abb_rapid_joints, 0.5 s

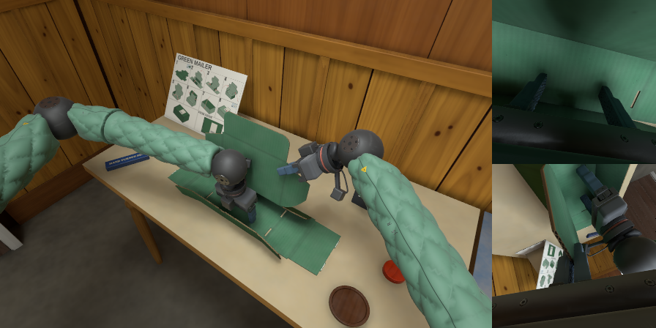R joints 95 45 -86 92 -46 65 -43, 829 -104 180, -10 77 -63, -98 3 20, 4. L joints 96 28 -97 105 86 -83 76, 754 -13 16, 14 0 -99, -3 -100 0, 80. Torso joints 459. Base. Camera 360 -347 697, 57 45 -69, 60 -80 -2
T_ROB_R: MoveAbsJ [94.5,45.1,-85.9,91.8,-45.7,65.4,-42.7], vmax, fine, tool0;
T_ROB_R: g_MoveTo 3.5;
T_ROB_L: MoveAbsJ [96.4,28.0,-96.9,104.8,86.1,-82.5,75.8], vmax, fine, tool0;
T_ROB_L: g_MoveTo 79.8;
Set_torso [459.0];
Set_base [0.0,0.0,0.0];

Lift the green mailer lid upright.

T_ROB_R: MoveAbsJ [96.6,44.6,-86.5,90.4,-48.2,63.3,-47.3], vmax, fine, tool0;
T_ROB_R: g_MoveTo 0.0;
T_ROB_L: MoveAbsJ [96.0,27.9,-97.3,104.7,85.5,-82.1,76.3], vmax, fine, tool0;
T_ROB_L: g_MoveTo 79.9;
Set_torso [455.1];
Set_base [-0.1,0.0,0.0];
